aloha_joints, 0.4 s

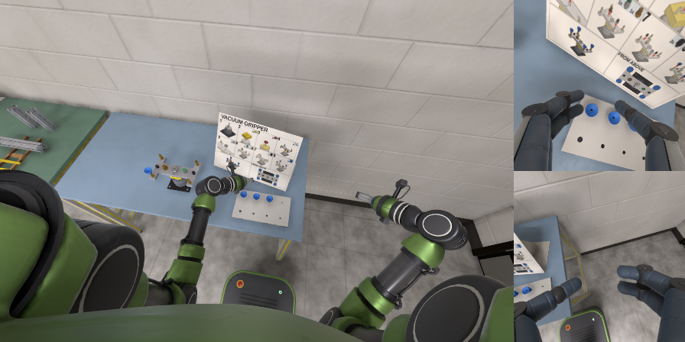R joints 35 -12 137 52 -102 75, 443 -330 332, 59 -13 -80, -20 -98 1, 44, tips 0 -31 129, 12 30 131, -12 30 131. L joints 2 -11 105 49 -59 80, 524 162 150, 54 -1 -84, 24 -96 17, 43, tips 0 31 146, 12 -30 147, -12 -30 146. Torso joints 828. Base. Camera 99 12 969, 51 9 -85, 18 -98 0
[0.038, -0.199, 1.827, 0.851, -1.036, 1.395, 0.34, 0.000, 0.031, 0.146, 0.012, -0.030, 0.147, -0.012, -0.030, 0.146, 0.607, -0.209, 2.388, 0.904, -1.776, 1.310, 0.35, 0.000, -0.031, 0.129, 0.012, 0.030, 0.131, -0.012, 0.030, 0.131, 0.828, 0.000, 0.000, 0.000]

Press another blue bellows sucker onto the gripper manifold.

[-0.210, 0.018, 1.620, 0.678, -1.249, 1.701, 0.34, 0.000, 0.031, 0.146, 0.012, -0.030, 0.147, -0.012, -0.029, 0.146, 0.608, -0.210, 2.388, 0.905, -1.777, 1.309, 0.35, 0.000, -0.031, 0.129, 0.012, 0.030, 0.131, -0.012, 0.030, 0.131, 0.828, 0.000, 0.000, 0.000]
